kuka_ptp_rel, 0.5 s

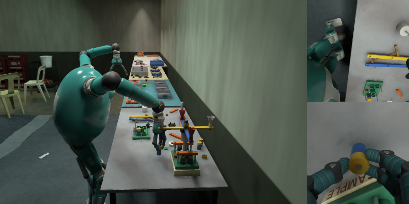R joints 65 114 -84 109 94 -58 -24, 305 -571 875, -2 -13 -99, 81 58 -9, 16, tips 0 -17 144, 12 17 146, -12 15 146. L joints 113 112 -75 120 -54 96 23, 316 347 1133, 1 -20 -98, 97 -25 6, 126, tips 0 75 145, 12 -74 147, -12 -74 147. Torso joints 464. Base. Camera -191 -1666 1506, 37 88 -29, 92 -38 1

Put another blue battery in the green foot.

R: PTP_REL {A1 4.09, A2 -0.79, A3 9.08, A4 16.36, A5 -3.52, A6 -10.49, A7 13.83}
R: GRIP(1.2)
R: SET_index({index_x 0.0, index_y -1.0, index_z -0.1})
L: PTP_REL {A1 0.01, A2 -0.03, A3 0.02, A4 0.00, A5 0.00, A6 0.01, A7 0.05}
